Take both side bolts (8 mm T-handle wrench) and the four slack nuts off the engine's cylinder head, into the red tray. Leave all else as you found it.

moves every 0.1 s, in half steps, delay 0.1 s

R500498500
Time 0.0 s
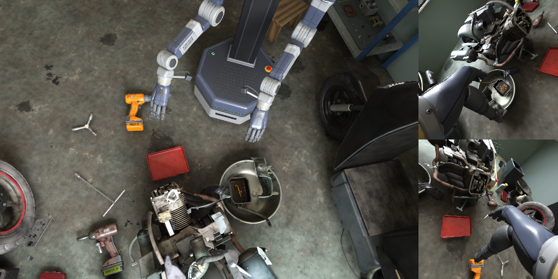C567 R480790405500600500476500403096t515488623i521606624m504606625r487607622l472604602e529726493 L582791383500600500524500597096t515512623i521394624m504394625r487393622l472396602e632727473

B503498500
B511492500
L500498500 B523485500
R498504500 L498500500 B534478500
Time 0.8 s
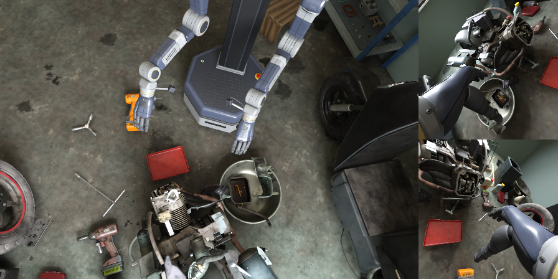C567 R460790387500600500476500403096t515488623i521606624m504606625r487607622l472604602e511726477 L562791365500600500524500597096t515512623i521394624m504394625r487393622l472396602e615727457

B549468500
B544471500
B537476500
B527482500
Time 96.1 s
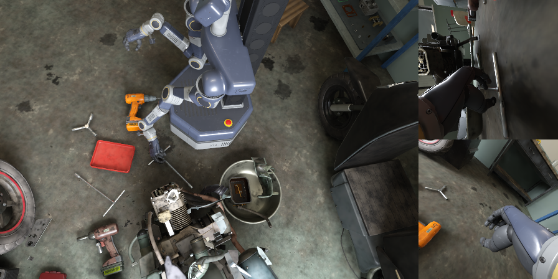C567 R426827518481598497403480485030t515525625i521569625m504569626r488570622l473572609e521825505 L475905380569569478522509597041t516478624i523417624m506428625r490459561l478459555e488806432

Li501504501l501501503
hold
hold
hold
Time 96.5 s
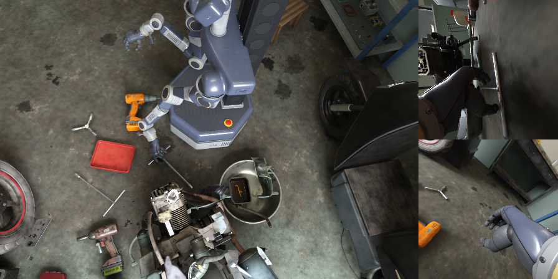C567 R426827518481598497403480485030t515525625i521569625m504569626r488570622l473572609e521825505 L475905380569569478522509597060t515490624i524415625m506416626r490460566l479461559e488806432

hold
Rt500498500i500502501m500499499
Rt500491501i499511502m500492494r500495497l500499500
Rt500478501i497523501m501481478r501478484l503486496
Rt500470499i495529498m502477461r502472467l506469479
Rt500473497i495523496m501486461r502478455l506470462
Rm501497477r501493463l502485460
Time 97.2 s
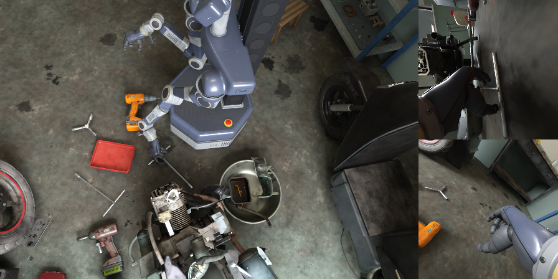C567 R426827518481598497403480485052t515504626i518593627m505548601r489547603l477554602e521825505 L475905380569569478522509597060t515490624i524415625m506416626r490460566l479461559e488806432

Rm501498492r501499484l500498475
Rm500499495r500499496l500501493
Rr500500498l501500498
Rr500501497l500501497
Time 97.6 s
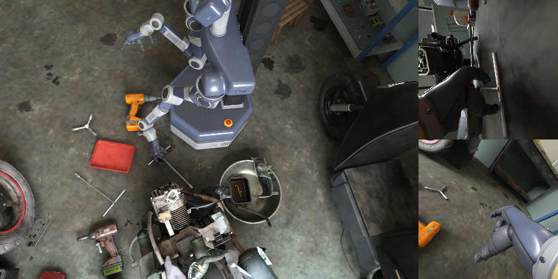C567 R426827518481598497403480485071t515488623i515605624m506543577r490539569l479538562e521825506 L475905380569569478522509597060t515490624i524415625m506416626r490460566l479461559e488806432

R500500498t500509502i500491502 L500496500
R498510484500506498500t500516501i500482498 L500486500
R496526467500514496500t500515499i500484496 L498470500
R494544447499522494500t500510494i500487487 L498450500
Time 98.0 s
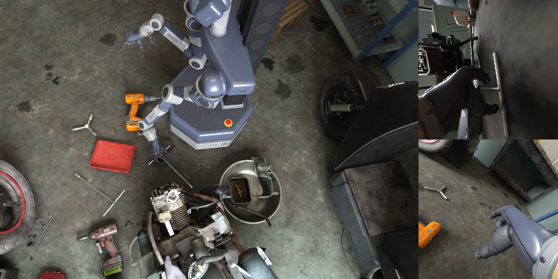C567 R426828516481598497403481487057t515497625i515594625m506543574r490540566l478539559e522825506 L475904380569569478522509597060t515490624i524415625m506416626r490460566l479461559e488805434

R492556431497528492500t500510488i501489485 L500434502
R488562422499532490500t500510485i501490489 L500420504
R489562420499534490500t501512488i501490495 L501408506
R488560422499534490500t502512493i501494499 L501400506
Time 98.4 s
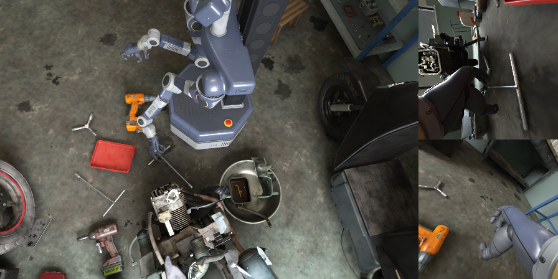C567 R424840503488599500401488507032t516513613i516576608m506543574r490540566l478539559e527824509 L475890381568570478522508597060t515490624i524415625m506416626r490460566l479461559e489796446

R488562424497532490500t501510498i500495500 L501396506
R486562424497532492500t500502499i500498499 L499392506
R488560426499532492500t500510497i502488495m500500498r500501498l501500498 L501392508
R492546441499526492500t500499500i500498500m500500501r500501500l501500500 L501392508
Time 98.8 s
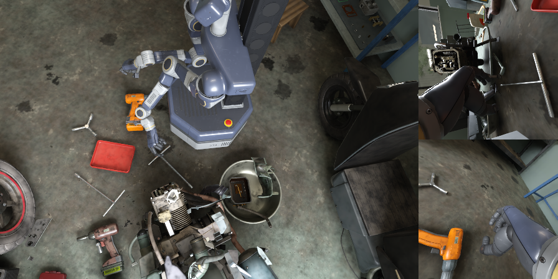C567 R422854486496600500405496530017t517524606i517569607m506543574r490540566l478539559e518825509 L475868382568570478522508597060t515490624i524415625m506416626r490460566l479461559e489780459

R494530459499518494500t501500500i500499501m500500501 L499398506
R496514479498510498500t501510497i501491497m500500499r500500498l500500499 L499416506
R499504492t500500501i499502501m500501500r500499500l500500501 L502440504
Ri499505502m500500501 L502470502
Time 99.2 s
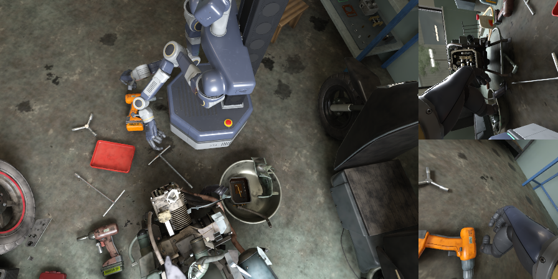C567 R420861476500600500410500544009t517529605i518563606m506543573r490541565l479539559e510825507 L475846384568570478522508597060t515490624i524415625m506416626r490460566l479461559e491765466

Rr500500501 L500490500
hold
hold
hold
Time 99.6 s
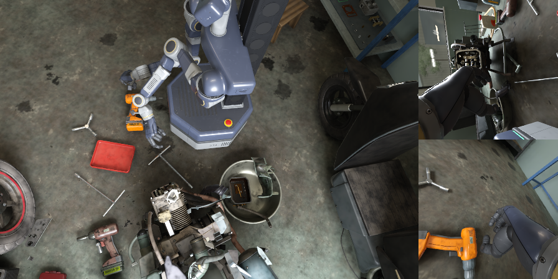C567 R420861476500600500410500544014t517526607i517568608m506543574r490540566l479539560e510825507 L475842384569569478522509597060t515490624i524415625m506416626r490460566l479461559e491762467

B500500504
B499499511
B499498520
B498497528
B497496536
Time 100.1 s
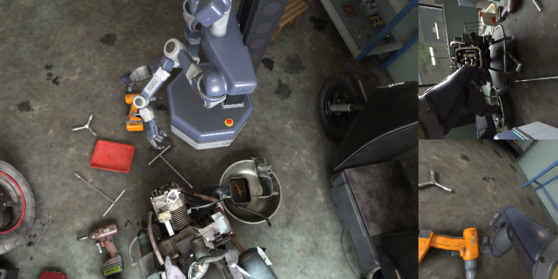C567 R420861472500600500409500541014t517526607i517568608m506543574r490540566l479539560e508825506 L478842383569569480519509598060t515490624i524415625m506416626r490460566l479461559e491762466

B497495543
B496495549
B496494556
B496493562
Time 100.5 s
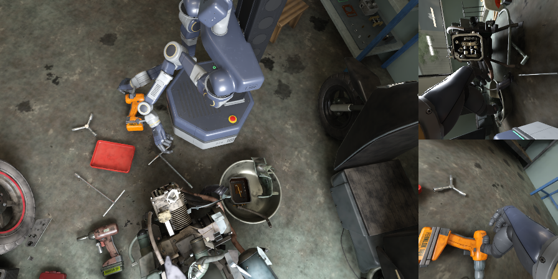C567 R420861459500600500404500529014t517526607i517568608m506543574r490540566l479539560e504825504 L489842377571569489507509599060t515490624i524415625m506416626r490460566l479461559e492762462

B495493567
B495493571
B495492575
B494491578
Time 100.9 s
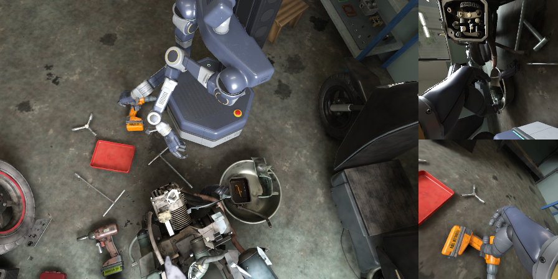C567 R424861438500600500400500509014t517526607i517568608m506543574r490540566l479539560e497825498 L508842372572569504486509599060t515490624i524415625m506416626r490460566l479461559e494762455

L500500500 B494491580
B494491582
B494491583
B494491582
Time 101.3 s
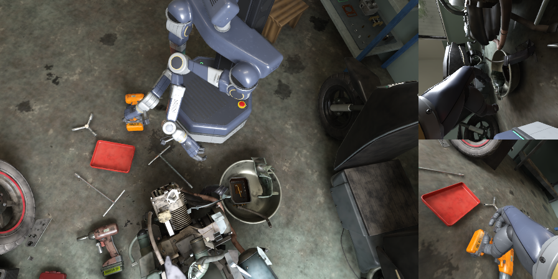C567 R434861415500600500401500485014t517526607i517568608m506543574r490540566l479539560e490825491 L531842370569569521463509592060t515490624i524415625m506416626r490460566l479461559e497763448

B495491581
B495491579
B495492576
B495492573
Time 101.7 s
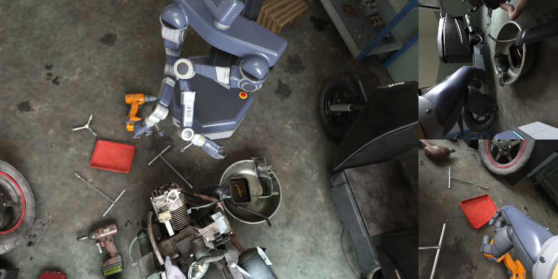C567 R450861394500600500408500461014t517526607i517568608m506543574r490540566l479539560e485825481 L555842375561569538441509580060t515490624i524415625m506416626r490460566l479461559e503763441

B495493569
B495493564
B496494558
B496494552
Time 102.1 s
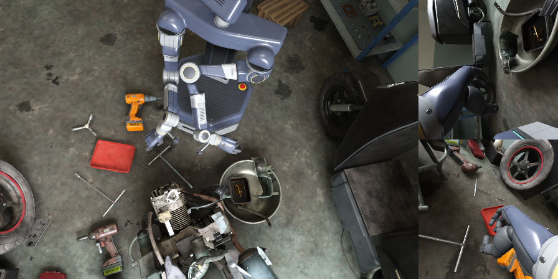C567 R467861380500600500418500443014t517526607i517568608m506543574r490540566l479539560e483825473 L574842383552569550426509566060t515490624i524415625m506416626r490460566l479461559e509763437

R500500502 B496495545
B497496538
B498497530
B499498523
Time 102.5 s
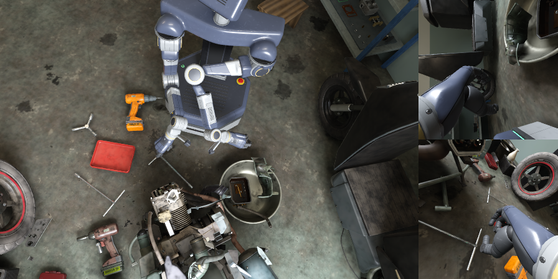C567 R480861373500600500427500431014t517526607i517568608m506543574r490540566l479539560e483825467 L585842391545569556417509555060t515490624i524415625m506416626r490460566l479461559e513763435

B499498515
B499499507
R500498500
hold
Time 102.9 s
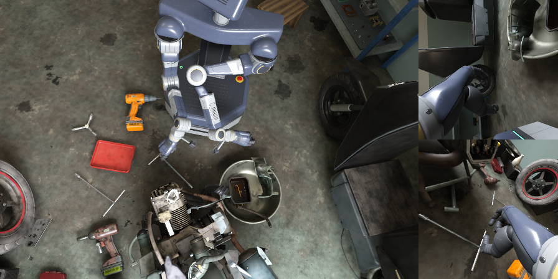C567 R485861370500600500431500428014t517526607i517568608m506543574r490540566l479539560e483825465 L589842394542569559414509551060t515490624i524415625m506416626r490460566l479461559e515763435

hold
R500520498
R500544498500498500500
R500574498
